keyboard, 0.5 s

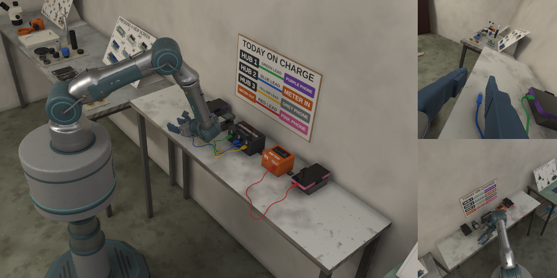R -122 1113 1630, -55 35 76, 78 -12 62, 40. Base. Camera 2024, 1 59 80, 100 -1 0

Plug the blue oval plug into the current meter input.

> d2 f15 w5 x16
